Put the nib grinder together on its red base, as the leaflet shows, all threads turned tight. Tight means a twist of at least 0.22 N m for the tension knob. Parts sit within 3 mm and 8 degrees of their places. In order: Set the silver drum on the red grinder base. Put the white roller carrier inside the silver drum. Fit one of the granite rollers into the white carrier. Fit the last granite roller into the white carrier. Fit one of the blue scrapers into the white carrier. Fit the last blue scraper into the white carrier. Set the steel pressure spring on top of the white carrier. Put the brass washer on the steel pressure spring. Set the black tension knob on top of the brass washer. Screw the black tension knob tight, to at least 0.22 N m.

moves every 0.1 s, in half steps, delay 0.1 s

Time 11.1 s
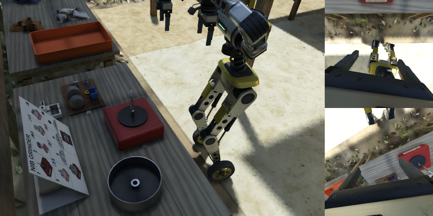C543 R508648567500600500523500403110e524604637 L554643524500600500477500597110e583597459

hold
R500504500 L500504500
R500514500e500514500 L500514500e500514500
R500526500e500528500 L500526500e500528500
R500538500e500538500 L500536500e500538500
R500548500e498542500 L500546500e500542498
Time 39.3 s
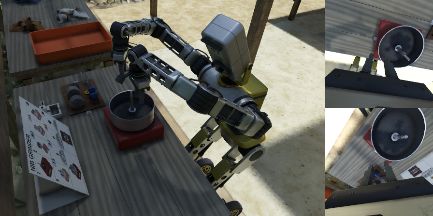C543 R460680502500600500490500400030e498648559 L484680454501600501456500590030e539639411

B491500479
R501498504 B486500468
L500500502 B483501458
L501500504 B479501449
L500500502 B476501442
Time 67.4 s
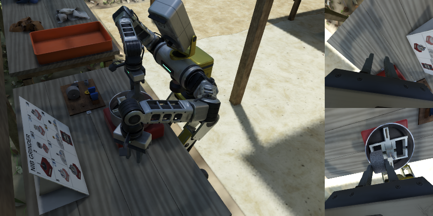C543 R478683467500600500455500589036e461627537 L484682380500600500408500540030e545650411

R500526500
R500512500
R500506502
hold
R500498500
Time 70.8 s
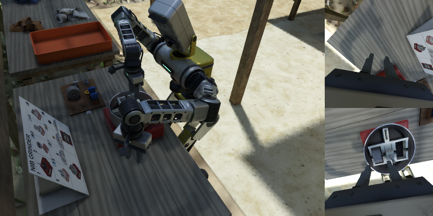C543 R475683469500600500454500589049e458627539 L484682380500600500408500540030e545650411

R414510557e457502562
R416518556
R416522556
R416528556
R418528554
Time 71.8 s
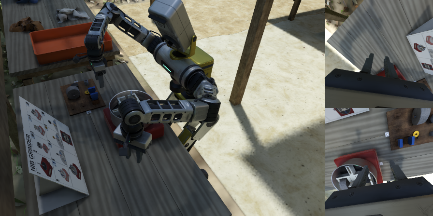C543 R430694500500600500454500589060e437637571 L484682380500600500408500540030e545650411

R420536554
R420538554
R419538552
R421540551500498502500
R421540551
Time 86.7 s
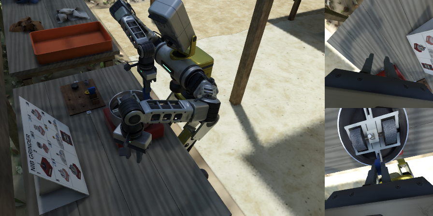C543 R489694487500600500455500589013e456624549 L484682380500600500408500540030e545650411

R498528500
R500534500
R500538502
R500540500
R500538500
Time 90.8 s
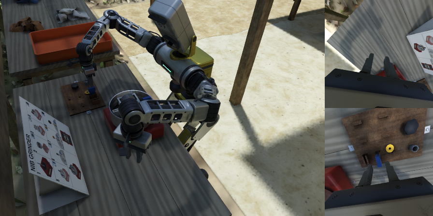C543 R408723534500600500455500589036e432658602 L484682380500600500408500540030e545650411

hold
R500518498
R500538498
R500546500
R500544500
R500528500
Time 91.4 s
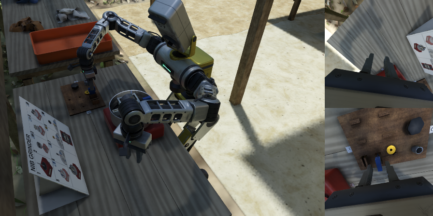C543 R408730534500600500455500589036e431660601 L484682380500600500408500540030e545650411

hold
hold
R502498500500500500470
hold
R500500500
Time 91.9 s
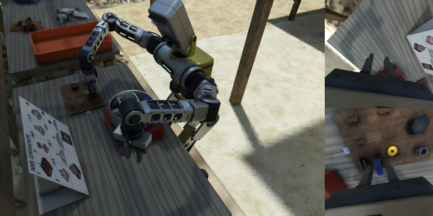C543 R408734534500600500455500589022e431661600 L484682380500600500408500540030e545650411

hold
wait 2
R500482500
R500462500
R503442495
R508430489
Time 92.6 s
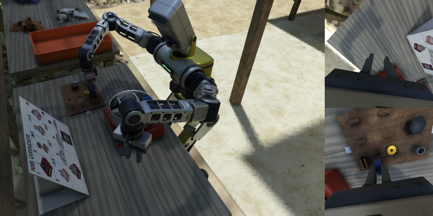C543 R408729534500600500455500589013e431660601 L484682380500600500408500540030e545650411

R520424472
R533424454
R543430440
R550438435
R553446430
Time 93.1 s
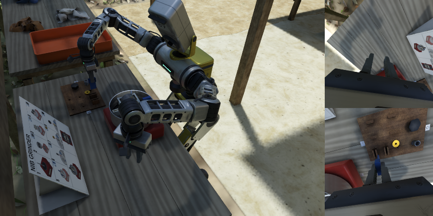C543 R415710524500600500455500589013e432652595 L484682380500600500408500540030e545650411

R553452426
R555456426
R554460424e515462429
R556464424
R558468422
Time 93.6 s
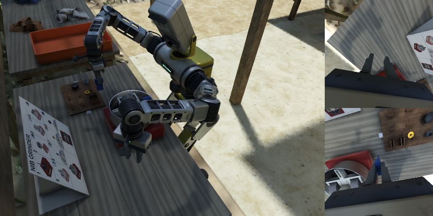C543 R430696504500600500455500589013e434642576 L484682380500600500408500540030e545650411

R558472422
R560476419
R560482419
R558490422
R551502431
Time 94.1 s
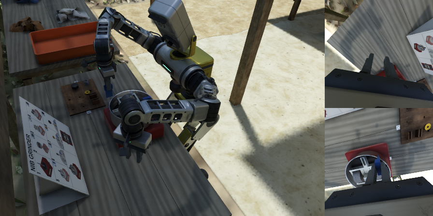C543 R446689482500600500455500589013e441636554 L484682380500600500408500540030e545650411

R540516445
R523522468
R510522486
R504518497
R500510500
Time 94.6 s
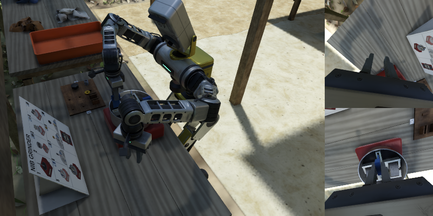C543 R455692469500600500455500589013e446638541 L484682380500600500408500540030e545650411

R498504500
R498502500
hold
hold
R500508500
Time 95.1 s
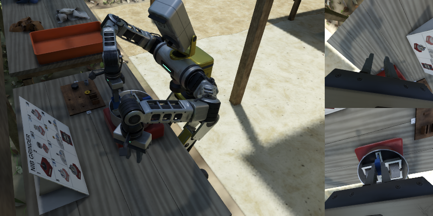C543 R455694469500600500455500589013e445638541 L484682380500600500408500540030e545650411

R498516500500500502500
R498526500e500502498
R500532500e499504496
R500536500
R500540500
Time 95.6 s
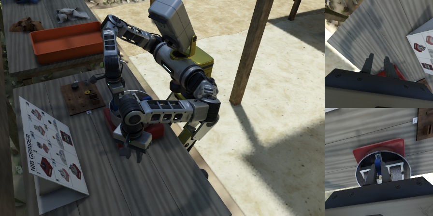C543 R455700469499600500455500589013e445639541 L484682380500600500408500540030e545650411

R500540500
R500534500
R500520500
R500506500
hold
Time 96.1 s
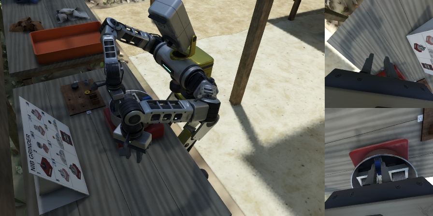C543 R455709469499600500455500589013e443642540 L484682380500600500408500540030e545650411

hold
hold
R500502500500500500519
hold
hold
hold
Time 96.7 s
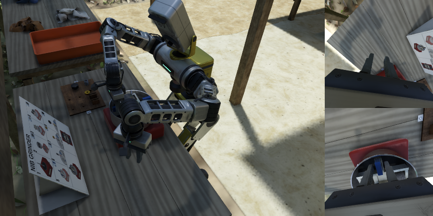C543 R455709469500600500455500589032e443643540 L484682380500600500408500540030e545650411

R500490500
R500472500
R494458511500498500510
R479454532500494500500
R462464555500488500500
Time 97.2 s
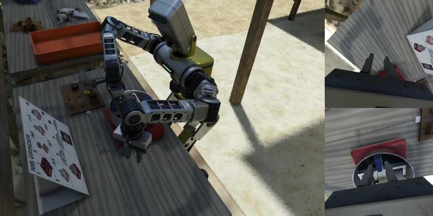C543 R454703470499600500454500589036e443641541 L484682380500600500408500540030e545650411

R451484573500484500500
R445502582502482500500
R441512585502480500500
R441518585500480500500e474516585
R443522584500480500500e480518586
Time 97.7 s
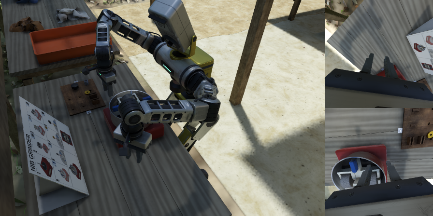C543 R441700490500600500441500581042e435641562 L484682380500600500408500540030e545650411

R445522582502480500500
R445526582502482500500
R445528582500482500500
R445528582500480500500
R445530582502480500500
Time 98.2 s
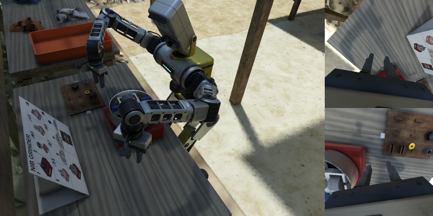C543 R426707513500600500427500568042e431649585 L484682380500600500408500540030e545650411

R445532582502482500500e507532570
R445532582500482500500e513530569
R444532580500480502500
R446534580500480502500
R446538580500480500500
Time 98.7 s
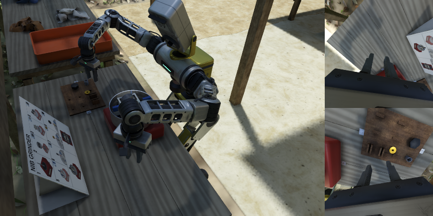C543 R411715536500600500416500554042e433659605 L484682380500600500408500540030e545650411

R446540578502480500500
R448542577502480500500
R453540571500482500500
R461538557500486500500
R470532541500488502500
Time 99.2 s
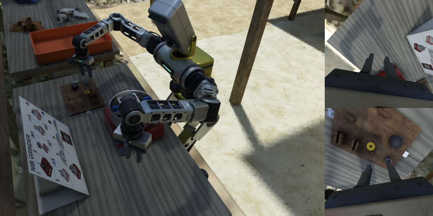C543 R397726558500600500407500537042e438668617 L484682380500600500408500540030e545650411

R482524525500492502500
R490518514500496500500
R497510505500498500500e500494498
R500506500
hold
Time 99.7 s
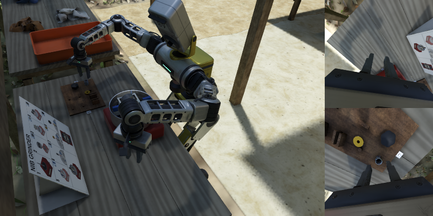C543 R392733564500600500405500531042e439671619 L484682380500600500408500540030e545650411

R500502500
hold
hold
R500510500
R500522500
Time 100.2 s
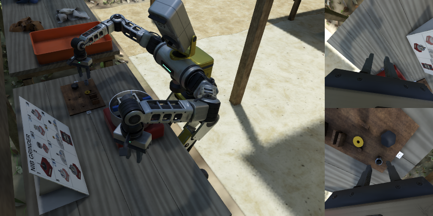C543 R392733564500600500405500531042e439670619 L484682380500600500408500540030e545650411

R500532500
R500538500
R500536500
R500530500
R500516500
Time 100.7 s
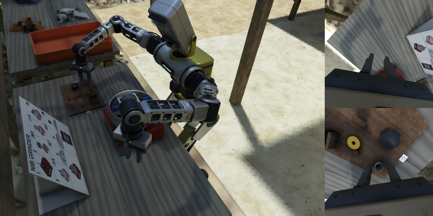C543 R392742564500600500405500531042e438672618 L484682380500600500408500540030e545650411

hold
hold
R500500500500500500471
hold
hold
hold
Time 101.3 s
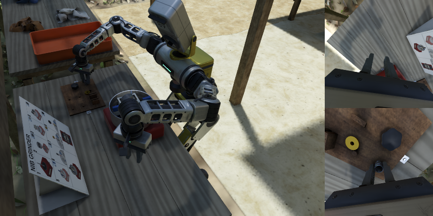C543 R392744564500600500405500531024e438673618 L484682380500600500408500540030e545650411

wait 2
R500482500
R503462495
R517444481500498500500
R531434468500494500500
R543432454500494500500
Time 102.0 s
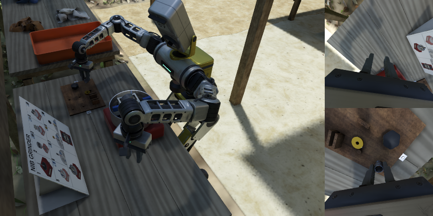C543 R393736563500600500405500531024e439671618 L484682380500600500408500540030e545650411

R554436445500494498500
R557440438500492498500e490464473
R559442438500492500500
R561444437500494500500
R560448435500494500500
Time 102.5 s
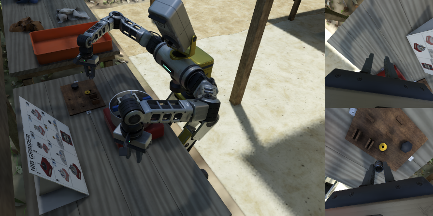C543 R408719547500600500403500524024e437664613 L484682380500600500408500540030e545650411

R562450435500494498500
R562452435500494498500
R562452433500492500500e493454444
R562454433500492500500e498450439
R564454433500494500500
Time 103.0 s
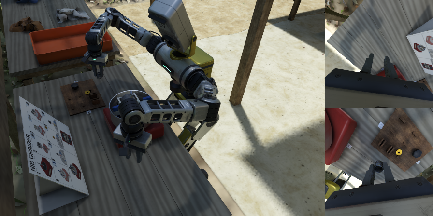C543 R425705529500600500402500518024e434653601 L484682380500600500408500540030e545650411

R564456433500494498500
R564456433498492498500
R564458431498492500500
R564460431500494500500e518458426
R566462430500494500500
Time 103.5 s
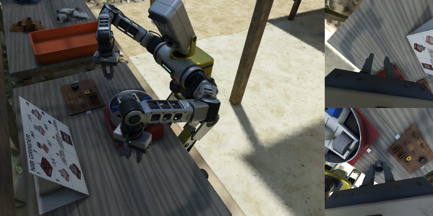C543 R442692510500600500401500511024e435642582 L484682380500600500408500540030e545650411

R566462430500494500500
R566464430500494498500
R566468430498494498500
R564472433498492500500
R557480440e538482435
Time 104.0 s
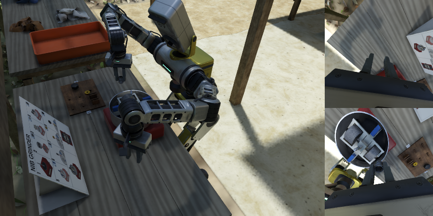C543 R460682491500600500400500505024e442633560 L484682380500600500408500540030e545650411

R546490450500496500500e534486448
R531500467
R519506481
R509508490500498498500
R501506496
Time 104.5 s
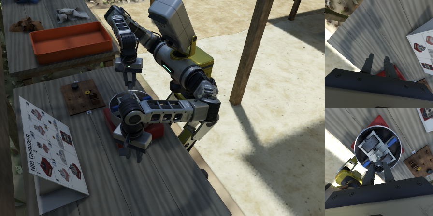C543 R472680479500600500400500502024e449630547 L484682380500600500408500540030e545650411

R500504500
R500502500
hold
hold
R500508500498500502500
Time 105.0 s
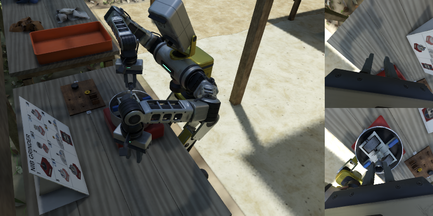C543 R472681478500600500400500501024e449631546 L484682380500600500408500540030e545650411

R500518502
R500524502
R498530500
R500532500
R500534500
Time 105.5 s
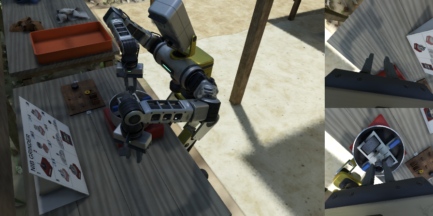C543 R472687478499600500400499501024e448632547 L484682380500600500408500540030e545650411

R500534500
R500534500
R500534500
R498532500
R500520500
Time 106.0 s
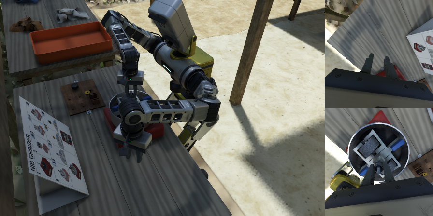C543 R472697478499600500400499501024e445635545 L484682380500600500408500540030e545650411

hold
hold
R500502500500500500518
hold
R500500500
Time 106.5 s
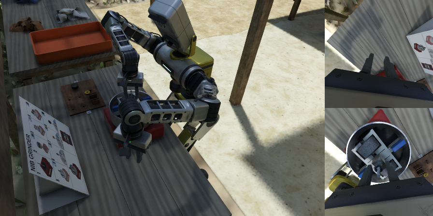C543 R472698478499600500400499501042e445636545 L484682380500600500408500540030e545650411

hold
R500488500
R500472500
R500454500
R496440503
